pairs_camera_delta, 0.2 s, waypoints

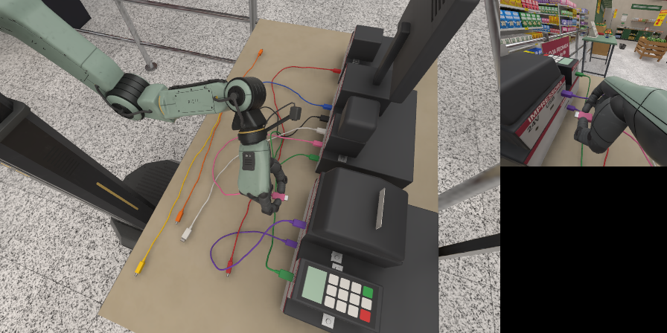R 74 80 583, 49 56 67, -37 83 -43, 3, tips 23 39 128, 24 70 131, 8 54 75, -14 52 67. Base. Camera 679, -5 -46 -89

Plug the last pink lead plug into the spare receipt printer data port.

position x=-39 y=-3 z=+16 rotation rx=-0.3 ry=-3.2 rz=-5.7 grip=-3 thumb thumb_x=+1 thumb_y=+12 thumb_z=-5 index index_x=+2 index_y=-13 index_z=-8 middle middle_x=+0 middle_y=+0 middle_z=+1 ring ring_x=+0 ring_y=+0 ring_z=+0
